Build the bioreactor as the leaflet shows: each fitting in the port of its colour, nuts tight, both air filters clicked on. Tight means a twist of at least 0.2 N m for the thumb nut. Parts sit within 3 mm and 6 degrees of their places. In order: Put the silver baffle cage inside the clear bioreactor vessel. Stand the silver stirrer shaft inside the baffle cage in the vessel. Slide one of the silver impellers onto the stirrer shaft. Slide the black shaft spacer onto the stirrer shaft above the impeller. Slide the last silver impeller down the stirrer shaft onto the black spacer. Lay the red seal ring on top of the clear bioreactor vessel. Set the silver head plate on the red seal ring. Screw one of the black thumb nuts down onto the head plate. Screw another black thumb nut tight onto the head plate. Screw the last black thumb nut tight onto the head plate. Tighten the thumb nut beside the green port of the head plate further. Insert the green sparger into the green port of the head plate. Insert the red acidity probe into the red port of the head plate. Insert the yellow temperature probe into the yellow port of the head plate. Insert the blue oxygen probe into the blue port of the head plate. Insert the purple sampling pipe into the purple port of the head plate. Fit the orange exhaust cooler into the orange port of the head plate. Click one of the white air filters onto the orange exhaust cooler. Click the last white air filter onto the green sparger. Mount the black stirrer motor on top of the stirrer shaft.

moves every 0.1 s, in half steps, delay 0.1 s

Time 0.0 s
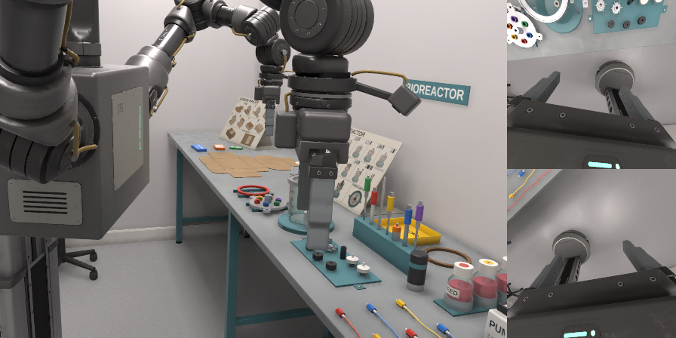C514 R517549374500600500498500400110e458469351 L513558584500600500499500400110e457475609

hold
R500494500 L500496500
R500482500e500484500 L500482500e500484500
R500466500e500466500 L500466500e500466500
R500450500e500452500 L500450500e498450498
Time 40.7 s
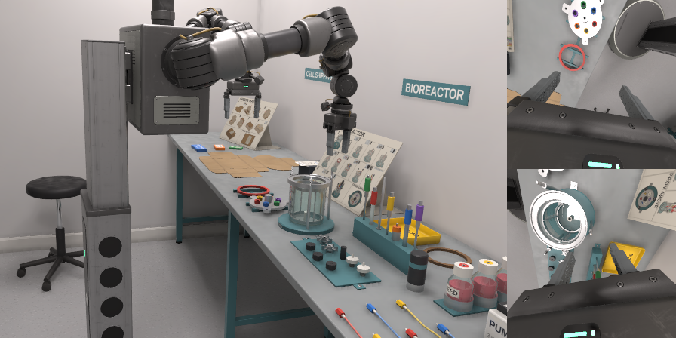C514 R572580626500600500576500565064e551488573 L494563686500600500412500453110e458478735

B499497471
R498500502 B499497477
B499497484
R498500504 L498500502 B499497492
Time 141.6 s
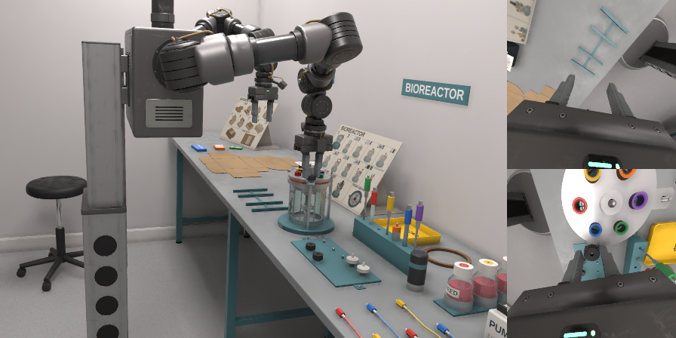C514 R548595605500600500584500555032e551493553 L511567696500600500423500436060e466478733

R500500500500368500500
R500500500500366500500e491474513
R500500500500368500500
R498498500502368500500e496488504
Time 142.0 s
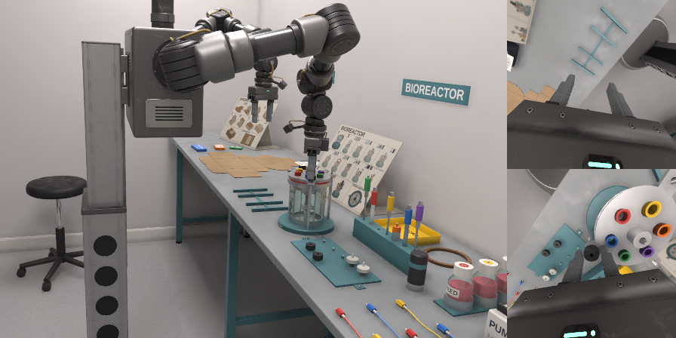C514 R548595605500600500510500600032e549488556 L511567696500600500423500436060e466478733

R498498500500368500500
R500498498500366500500e500500498
R502500498500368500500
R500502500500370500500e505510494
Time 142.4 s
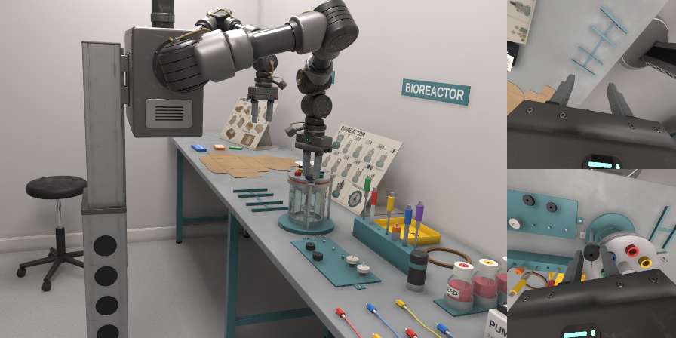C514 R548594605500600500428500570032e548486557 L511567696500600500423500436060e466478733

R500500500500368500500
R498500500500366500500e502504496
R500498500500368500500
R500500500500368500500e502504496
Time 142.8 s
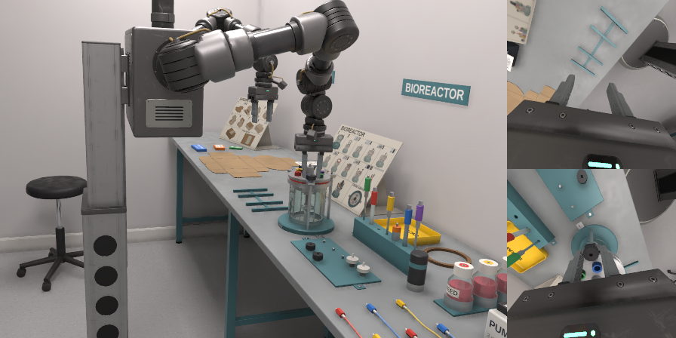C514 R548595605500600500401500488032e548486557 L511567696500600500423500436060e466478733

R500498500500368500500
R500500500500368502500e500500498
R500498500500366500500e500502500
R500500500500366500500
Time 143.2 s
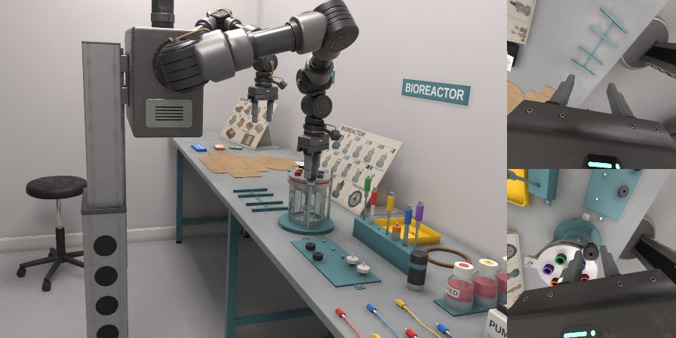C514 R548595605500600500446500416032e548486557 L511567696500600500423500436060e466478733

R500500500500392500482
R500500498500442500500
R500500500500482500500
hold
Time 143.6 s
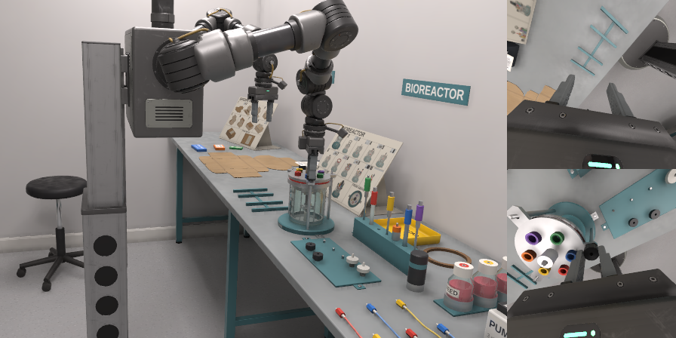C514 R548595605500600500503500400026e548485557 L511567696500600500423500436060e466478733

R500500500500528500500
R500500500500574500500
R500500500500614500500
R500500500500630500500
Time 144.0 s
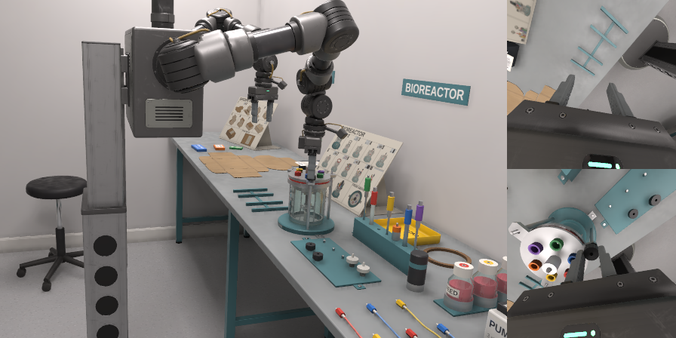C514 R548595605500600500473500404026e548486557 L511567696500600500423500436060e466478733

R500500498500632500500
R498500498500632500500e509524487
R498500498500632500500
R498500498500632500500
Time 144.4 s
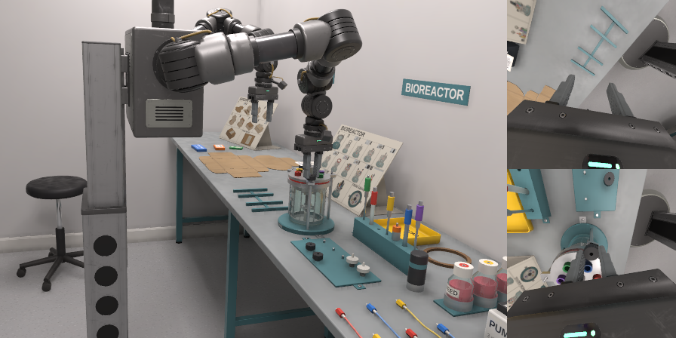C514 R548595605500600500408500460026e551491554 L511567697500600500423500436060e466478733

R498500498500634500500
R498500498500634500500e507524489
R498500498500632500500
R498500498500634500500
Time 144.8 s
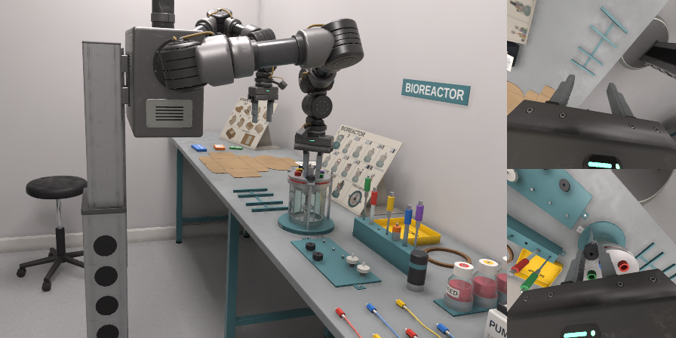C514 R549595605500600500412500547026e552496551 L511567696500600500423500436060e466478733

R498500498500632500500e505522492
R496500500500634500500
R496500500500634500500e500500500
R496500500500632500500
